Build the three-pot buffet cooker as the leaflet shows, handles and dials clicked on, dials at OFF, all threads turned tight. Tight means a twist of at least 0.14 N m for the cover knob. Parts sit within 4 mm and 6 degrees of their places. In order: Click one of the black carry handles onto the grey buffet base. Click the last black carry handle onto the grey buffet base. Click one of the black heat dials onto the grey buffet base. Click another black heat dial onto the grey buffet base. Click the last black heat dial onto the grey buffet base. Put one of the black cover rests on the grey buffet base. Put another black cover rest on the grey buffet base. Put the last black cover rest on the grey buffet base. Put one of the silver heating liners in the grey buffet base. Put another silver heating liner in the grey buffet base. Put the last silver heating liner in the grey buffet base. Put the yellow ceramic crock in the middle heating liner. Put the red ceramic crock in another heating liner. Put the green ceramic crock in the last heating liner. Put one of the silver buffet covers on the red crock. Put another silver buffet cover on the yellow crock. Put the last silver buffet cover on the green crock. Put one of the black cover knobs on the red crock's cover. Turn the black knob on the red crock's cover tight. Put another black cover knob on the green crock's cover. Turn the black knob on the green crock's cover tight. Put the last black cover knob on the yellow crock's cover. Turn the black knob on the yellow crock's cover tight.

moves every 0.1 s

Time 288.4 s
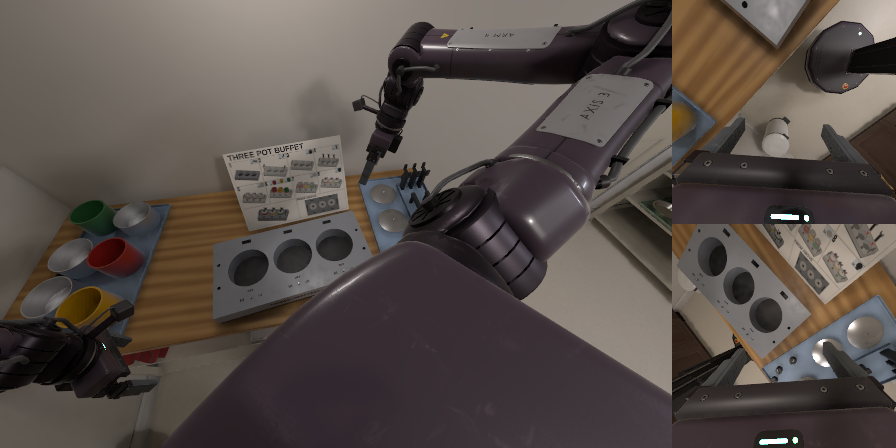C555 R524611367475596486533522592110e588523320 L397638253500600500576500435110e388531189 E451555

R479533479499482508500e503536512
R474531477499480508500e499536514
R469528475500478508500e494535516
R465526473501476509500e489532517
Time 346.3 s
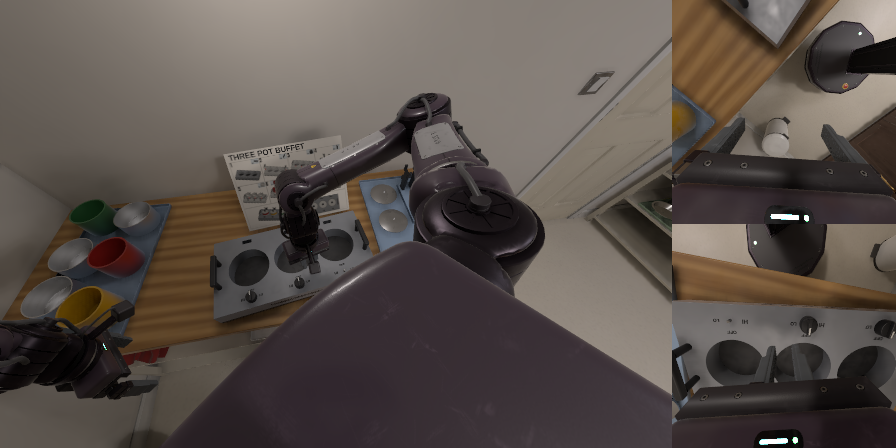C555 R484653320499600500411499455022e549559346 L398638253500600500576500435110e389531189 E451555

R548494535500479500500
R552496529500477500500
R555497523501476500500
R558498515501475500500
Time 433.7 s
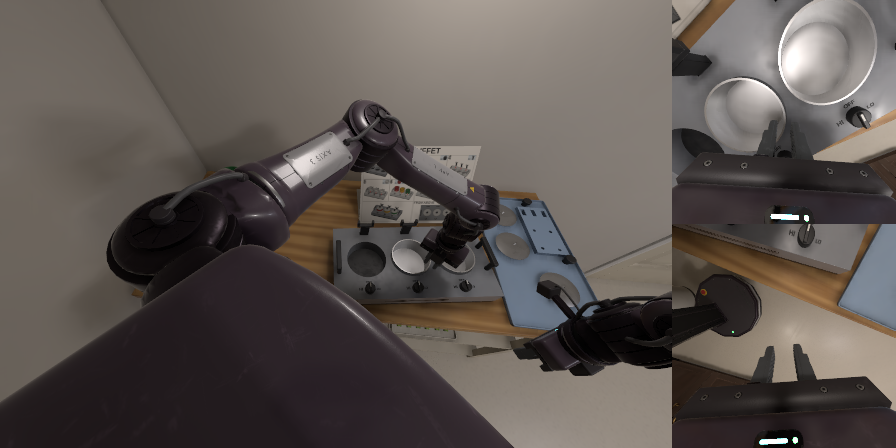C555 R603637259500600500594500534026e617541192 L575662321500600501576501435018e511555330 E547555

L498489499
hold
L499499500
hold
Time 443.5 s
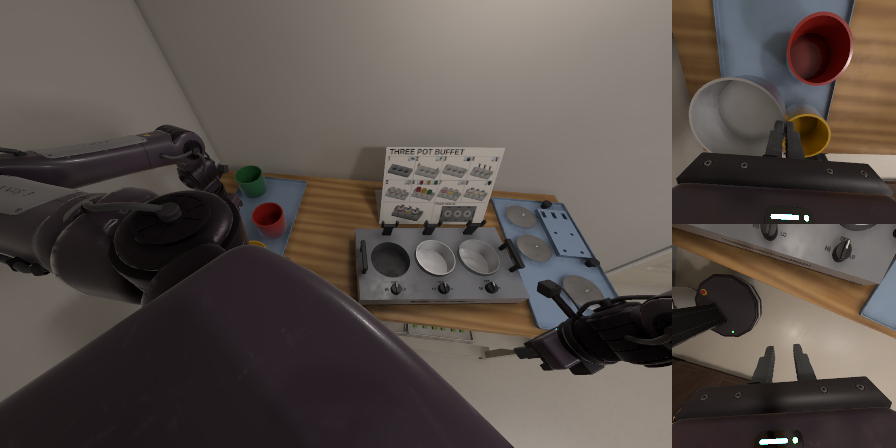C555 R604637259500600500594500534026e618541193 L421644349500600500598500482004e392543287 E547555

L546489511500505501500e508505530
L555497512500506500500e512507539
L560501510500506500500e516509543
L562502508500506500500
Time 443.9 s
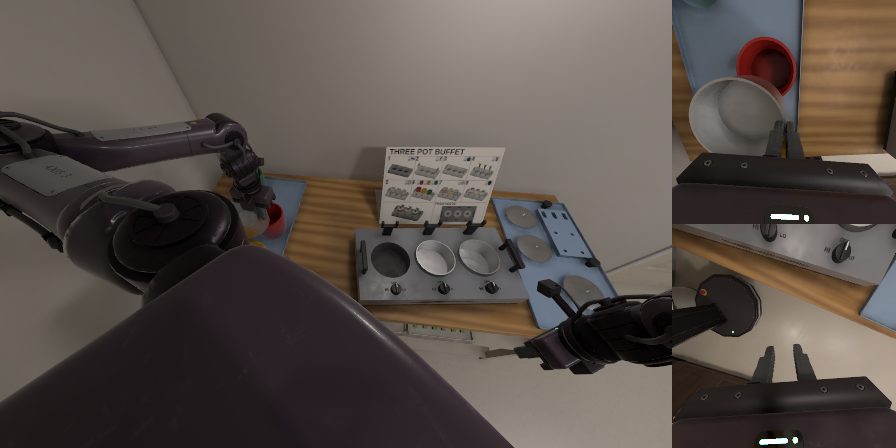C555 R604637259500600500594500535026e618541192 L446644353499600500596500473004e397546302 E547555

L562502504501506500500
L562500501501506500500
L562498498500506500500
L562496496500506499500
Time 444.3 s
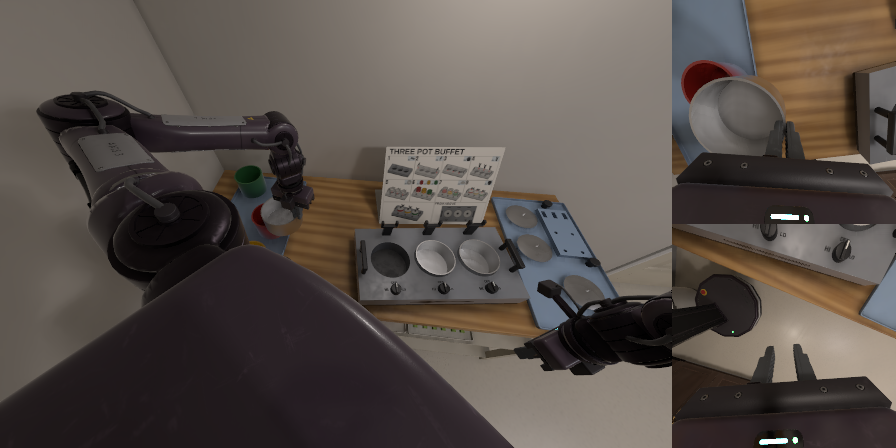C555 R603637259500600500594500534026e618541192 L474644354500600500593500464004e410549322 E547555

L561495493501506499500
L561493489501507500500
L560490486500507500500e550502533
L560488484500506500500e554499529
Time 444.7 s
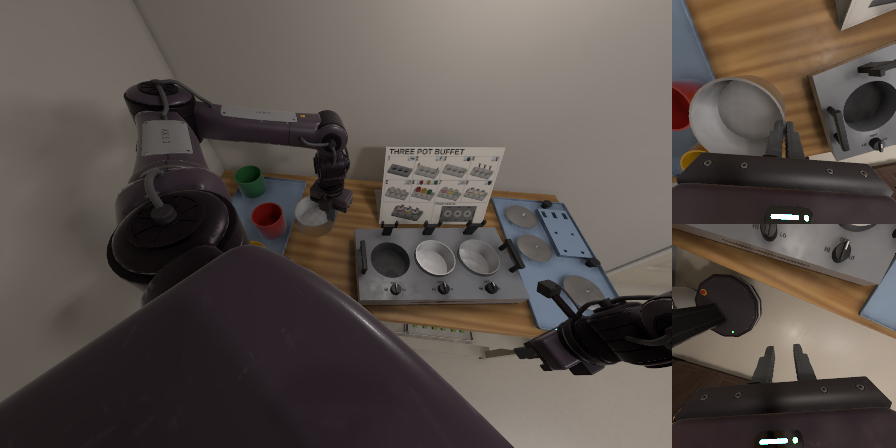C555 R603637259500600500594500534026e617541192 L501641350500600500589500455004e429551337 E547555

L559487481500506500500e555498524
Re500501502 L557486477500506500500e558489519
L556485474500506500500e561476514
L555485473501506500500e563471508
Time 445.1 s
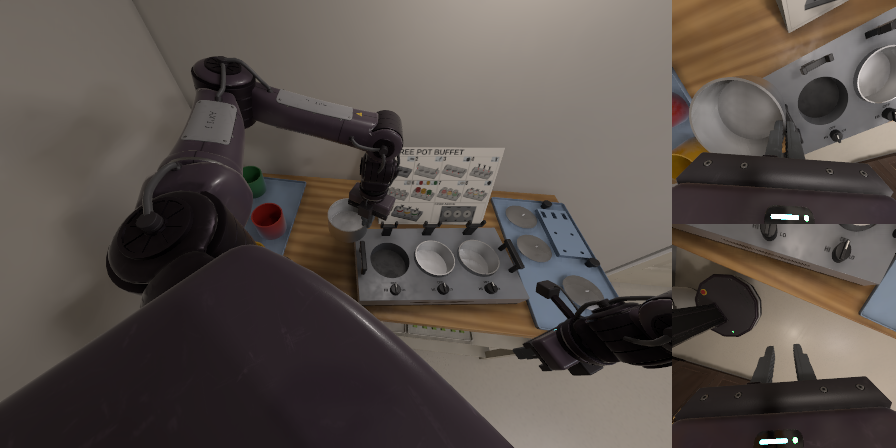C555 R603638259500600500594500534026e617542192 L527636340500600500585500447004e454546345 E547555

L554488470501506500500e566471500
L552492468501506500500e562479495
L547500470500506500500e556495492
L540510472500505500500e550505490
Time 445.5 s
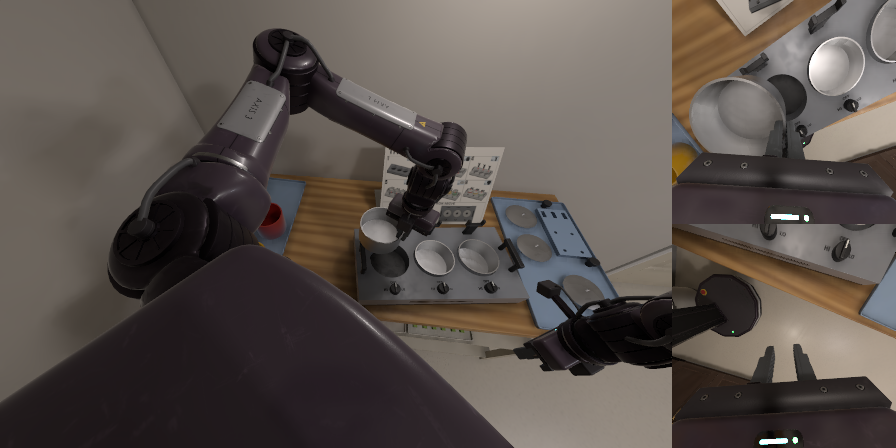C555 R603637259500600500594500534026e617541192 L549634327499600501580501440004e480537344 E547555

L530521477500503499500
L521529483500502499500
L512532490500502499500
L505531494
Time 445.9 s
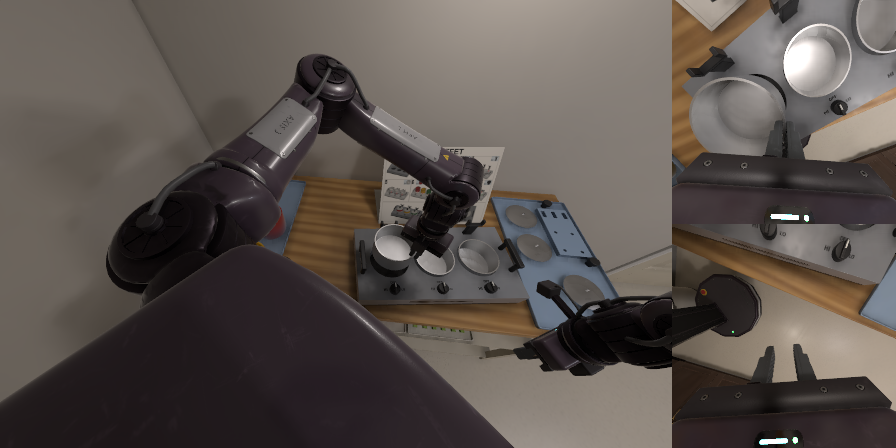C555 R603637259500600500594500534026e617541192 L558647320500600501578501437004e494544340 E547555

L501524498
L499516499
L499507500
hold
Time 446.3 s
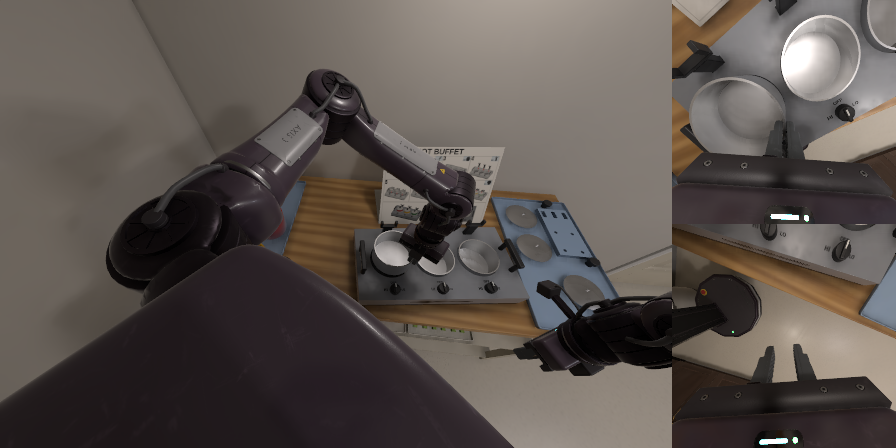C555 R603637259500600500594500534026e617541192 L558654320500600501578500437004e496548340 E547555

hold
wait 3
L497499501
hold
hold
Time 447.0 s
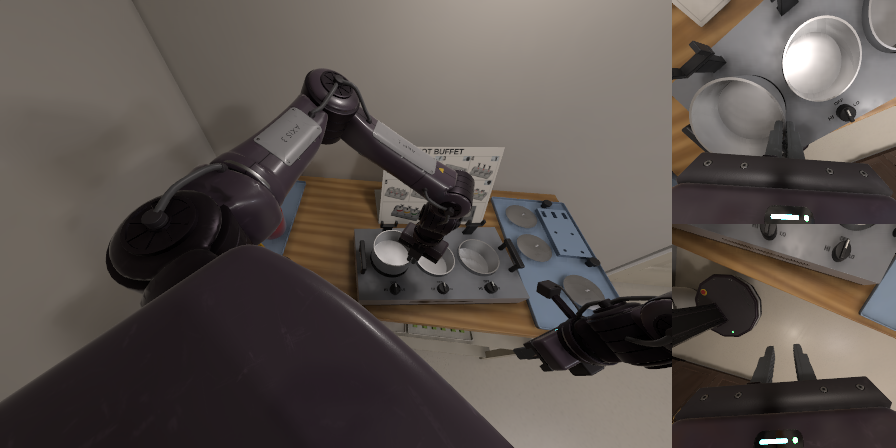C555 R603637259500600500594500534026e617541192 L558654320500600501578500437004e495548340 E547555

hold
L499503499
L499508498
L498508499
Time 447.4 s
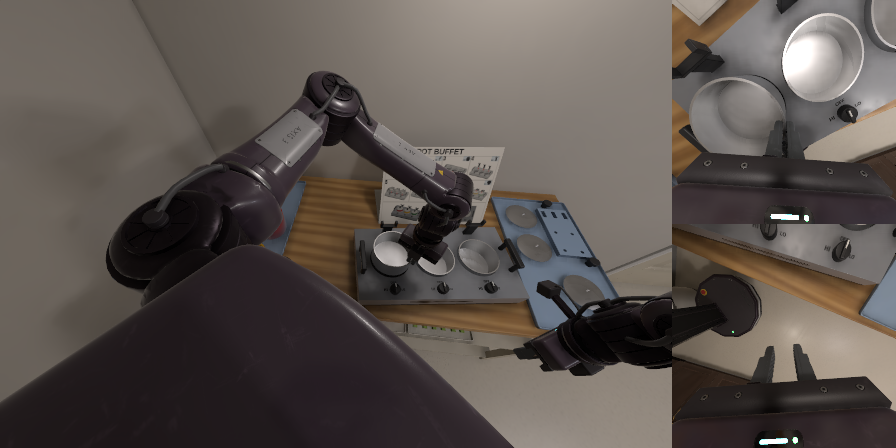C555 R603637259500600500594500534026e617541192 L558656320500600501578500437004e496549340 E547555

L498506500
L499506499
L499506499
hold
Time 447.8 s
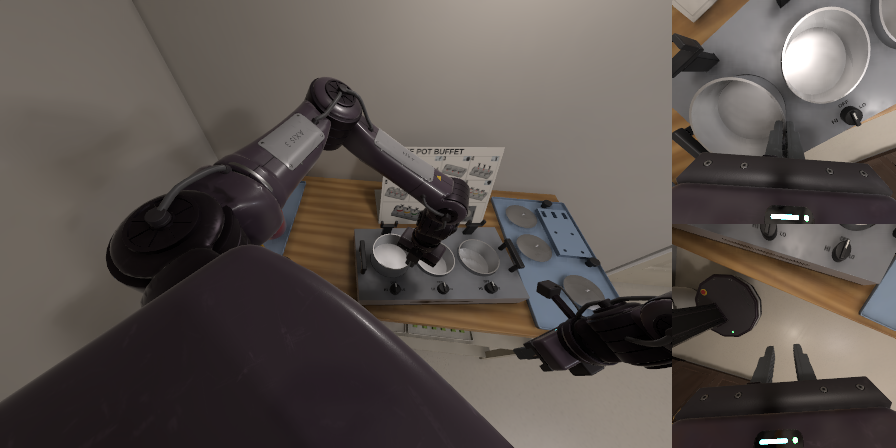C555 R603637259500600500594500534026e617541192 L558659320500600501578500437004e497551339 E547555

hold
hold
L498508500
L498518500
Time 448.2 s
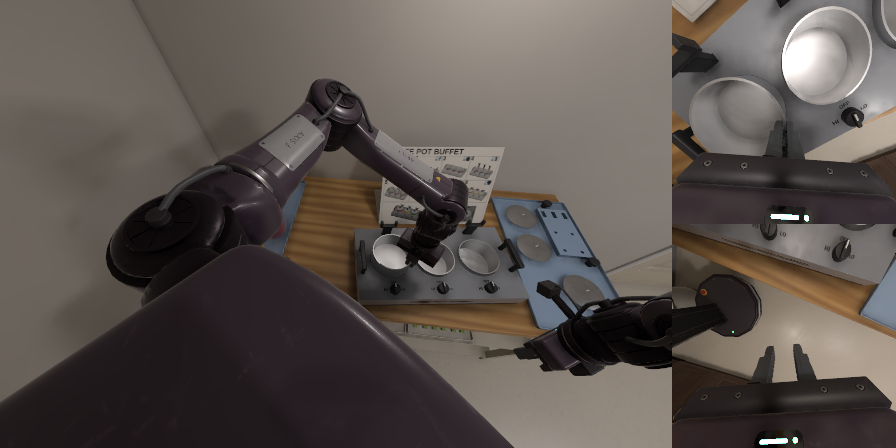C555 R603637259500600500594500534026e617541192 L558661320500600501578500437004e497552339 E547555

L499521499
L499517499
L499513499
L499509500500500500514
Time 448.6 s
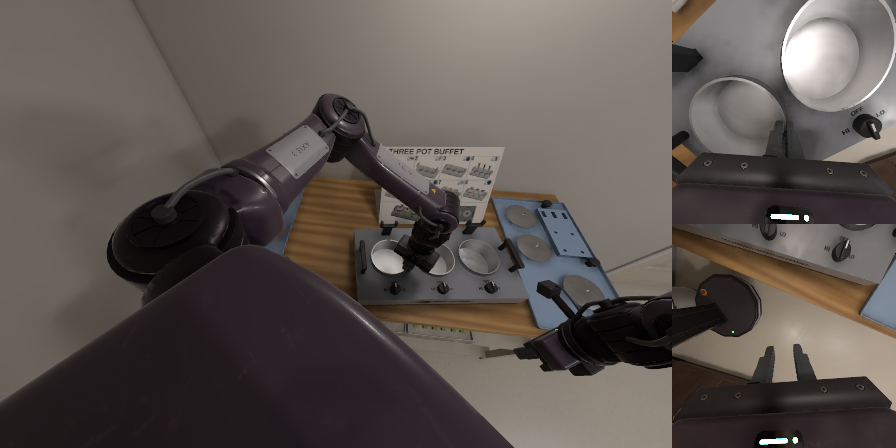C555 R603637259500600500594500534026e617541192 L558669320500600501578500437004e499557338 E547555

L498504500
hold
hold
hold
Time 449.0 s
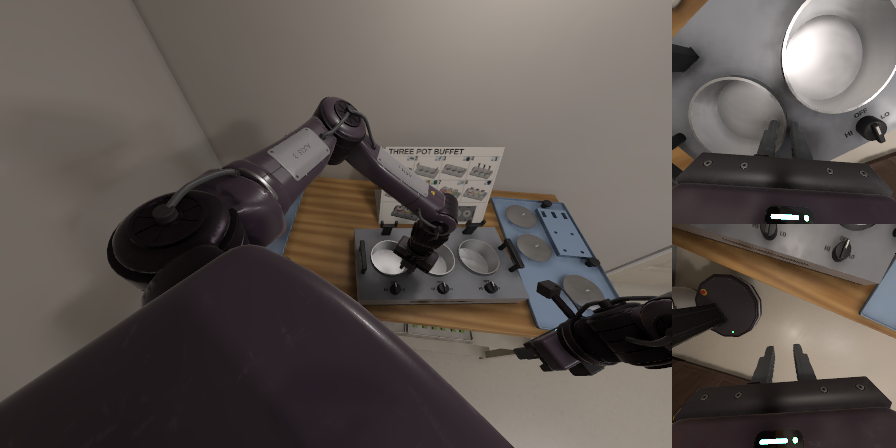C555 R603637259500600500594500534026e617541192 L558670320500600500578500437018e499558338 E547555

hold
hold
hold
L499490500
L497480500
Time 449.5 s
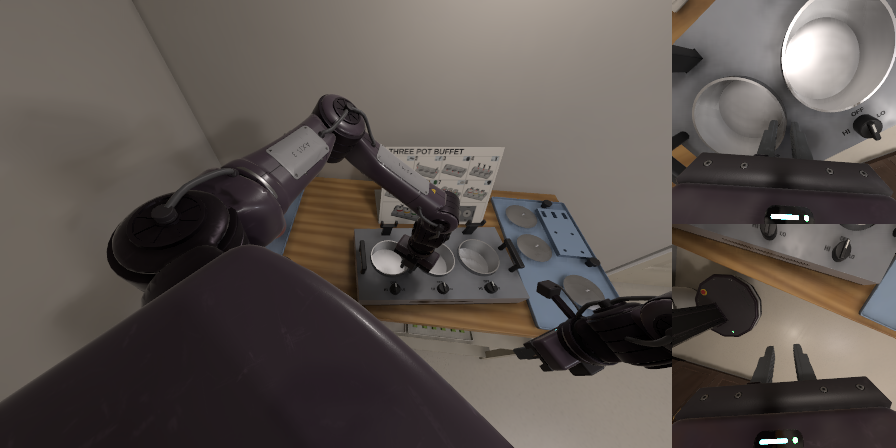C555 R603637259500600500594500534026e617541192 L558667320500600501578500437018e498557338 E547555

L488475503
L477475506
L462476511
L450479514
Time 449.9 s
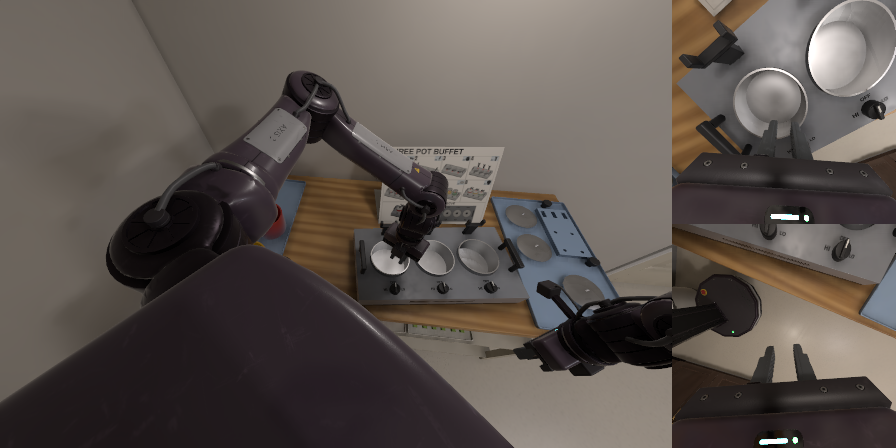C555 R603638259500600500594500534026e616541192 L545656324500600501578500437018e487550343 E547555

L442484514
L439488513
L438494510
L439500507500500501503
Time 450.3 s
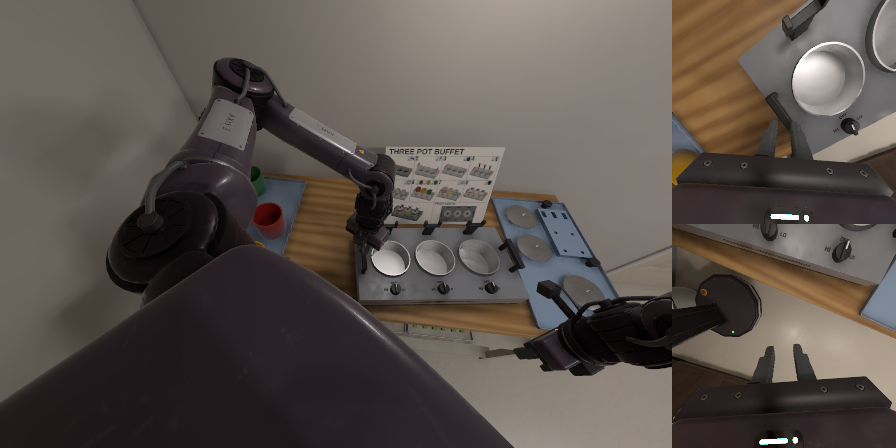C555 R603637259500600500594500534026e617541192 L519653329500600501578500437018e460546346 E547555

L439507505
L439511503e438512482
L439511500
L438510498
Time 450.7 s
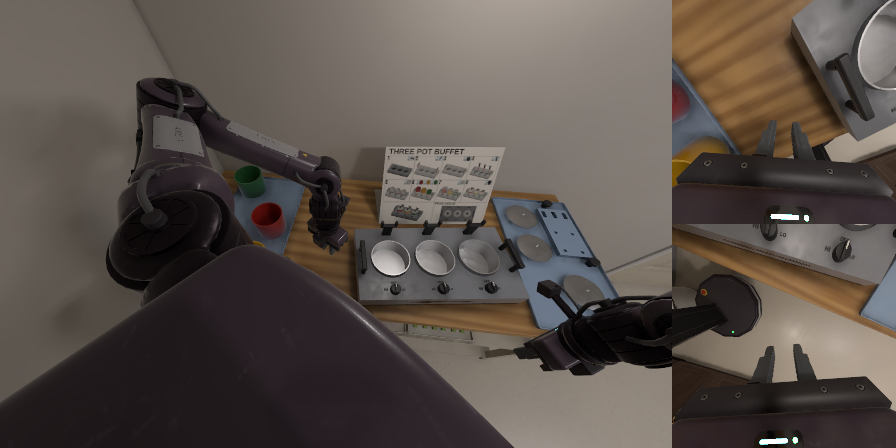C555 R603637259500600500594500534026e617541192 L492657331500600500578500437021e431550338 E547555

L438504496
L437498494
L438492491e447495441
L440489488e455490437
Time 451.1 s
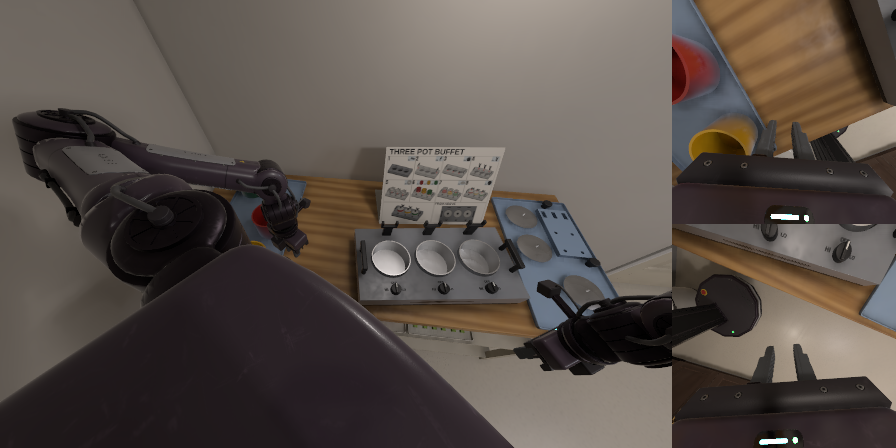C555 R603637259500600500594500534026e618542192 L464656328500600500578500437021e404550314 E547555

L444491487e466488439
L450496487e477489445
L459503489e487490460
L468510491e494492476
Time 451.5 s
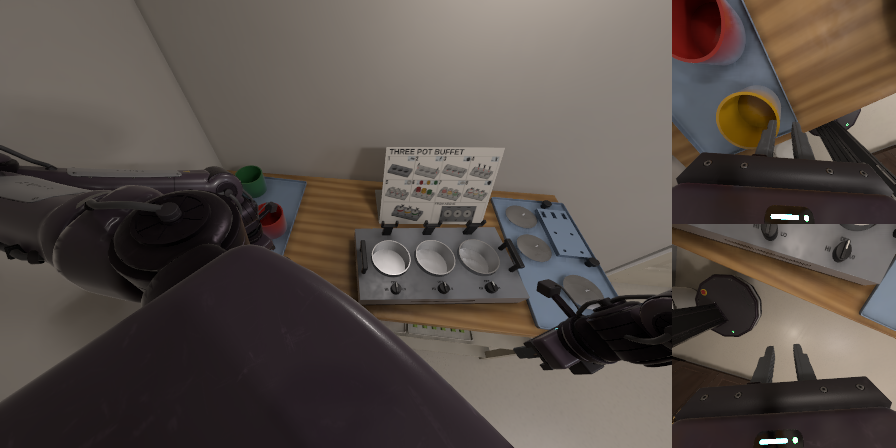C555 R604637260500600500594500534026e618542193 L444656324500600500578500437021e393545290 E547555

L481513494e498498491
L491511496e500501500
L497506498e500503502
hold
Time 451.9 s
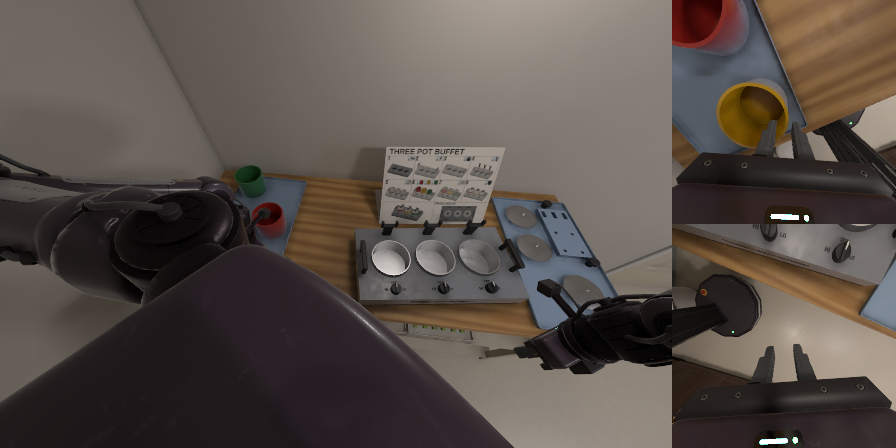C555 R604637260500600500594500534026e618542192 L440660322500600500578500437021e392545287 E547555

hold
hold
hold
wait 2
L501500498
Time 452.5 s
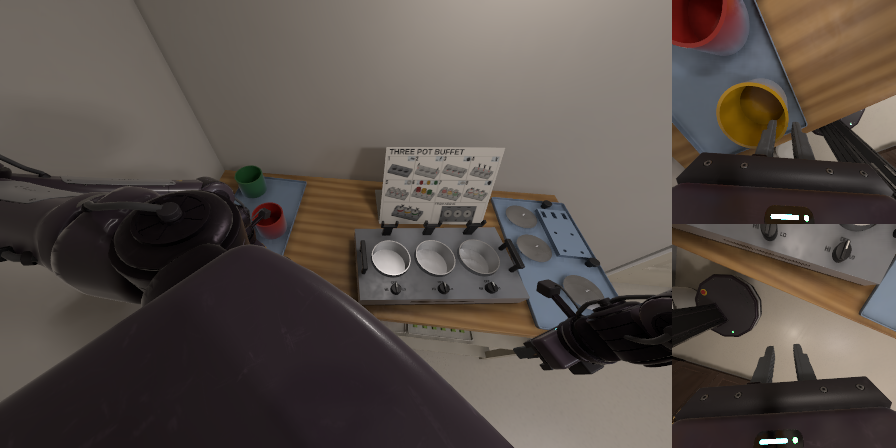C555 R604638259500600500594500534026e618542193 L440660322500600500578500437021e392545287 E547555

hold
hold
hold
L500509496
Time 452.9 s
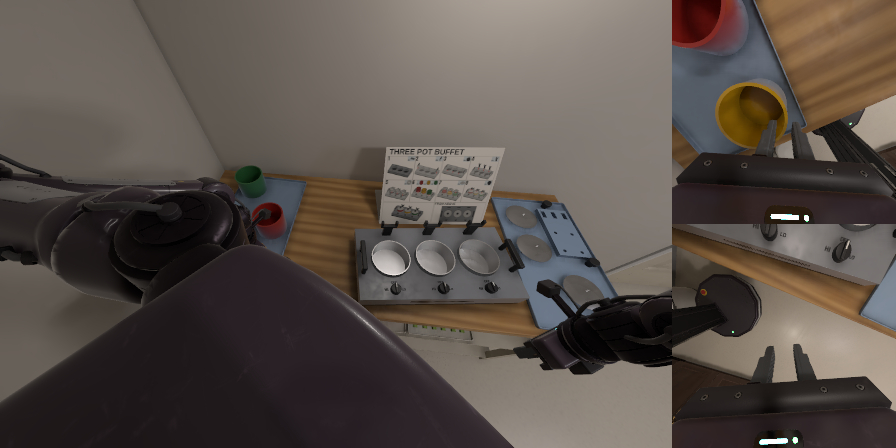C555 R604637260500600500594500534026e618542193 L441660322500600500578500437021e392545287 E547555

L501520495
L501521497
L500517499
L500512499e505500517
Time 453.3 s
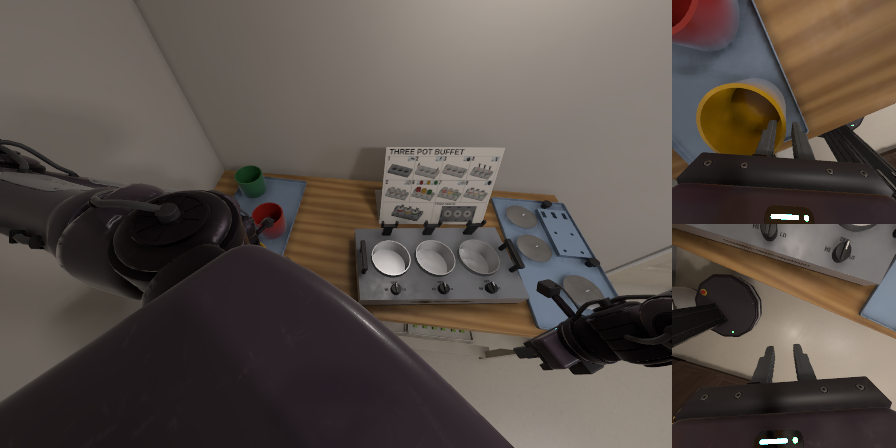C555 R604637259500600500594500534026e618542192 L441669321500600500578500437021e394547293 E547555

L500508499e505498517
hold
L500500498
hold
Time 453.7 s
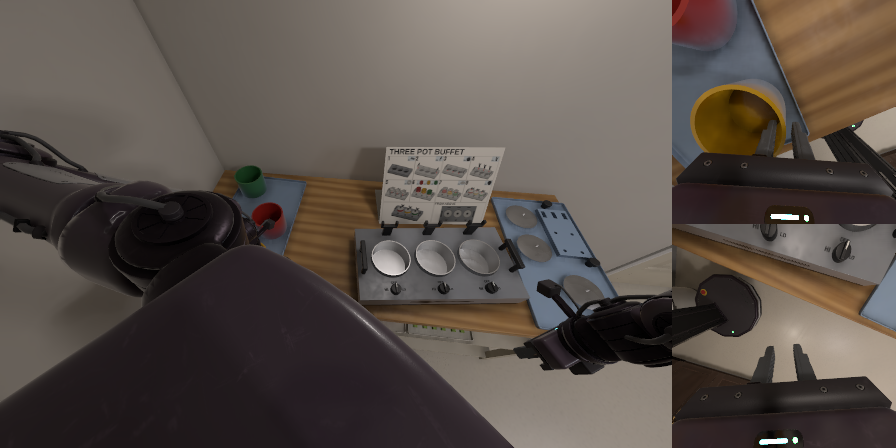C555 R604637259500600500594500534026e618542192 L441671321500600500578500437021e395546297 E547555

L500499498500500500479
hold
hold
hold
hold
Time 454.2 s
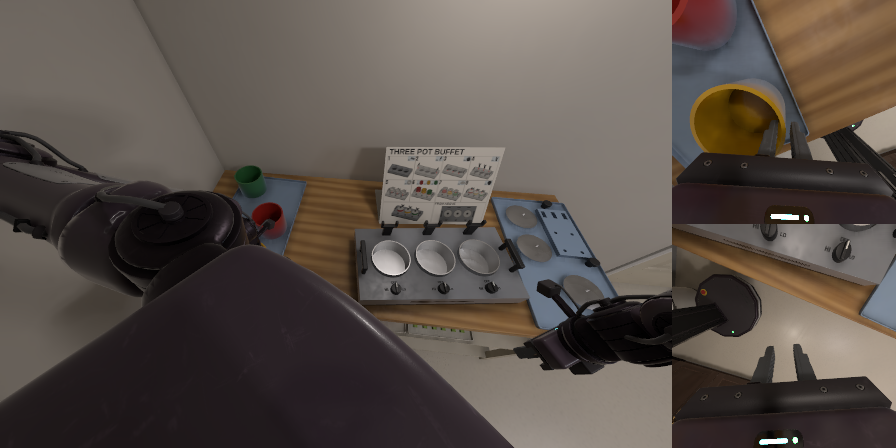C555 R604637259500600500594500534026e618542193 L441671321500600500578500437010e395546297 E547555

hold
hold
hold
L500495498
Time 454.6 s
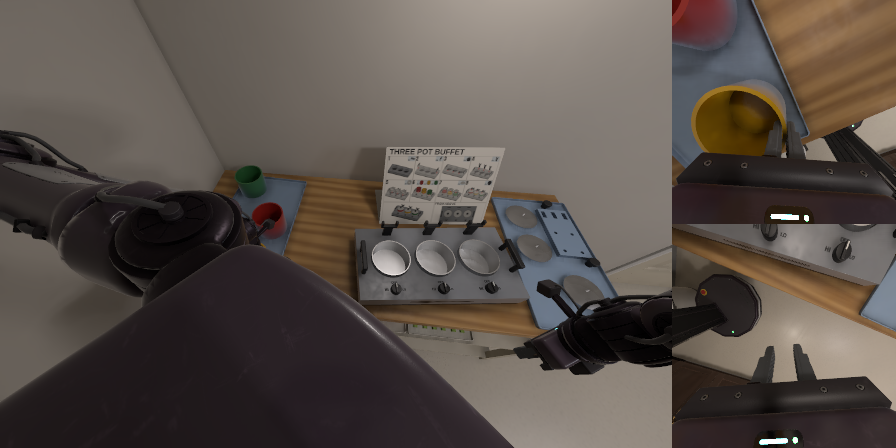C555 R604637259500600500594500534026e618542192 L441671321500600500578500437005e395546297 E547555

L500487498
L499480499
L499474499
L500475499e497494487
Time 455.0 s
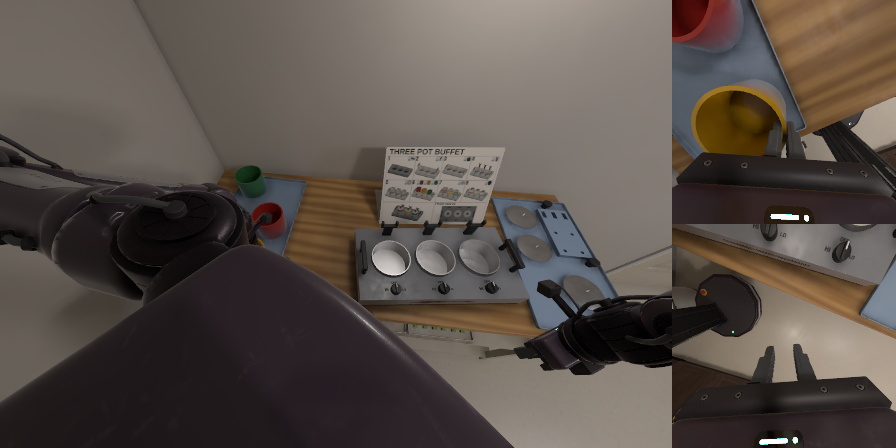C555 R604637259500600500594500534026e618542192 L441662321500600500578499437005e394542292 E547555

L500481499e498497490
L500489499e499499495
L499495499
hold
